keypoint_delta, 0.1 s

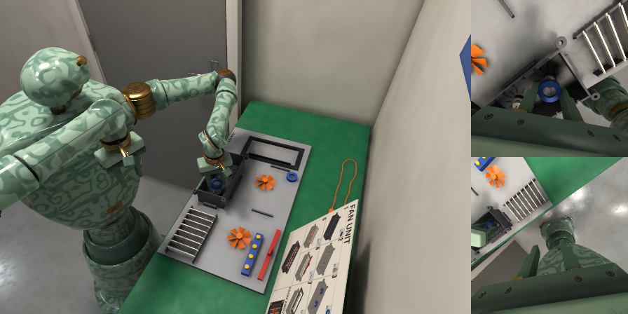R -289 625 547, 1 100 0, -68 1 -73, 40. L -75 840 709, 0 100 1, -95 0 -31, 41. Camera 918, 0 71 71, 100 1 0

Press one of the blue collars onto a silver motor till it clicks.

L500509500509500503490500497
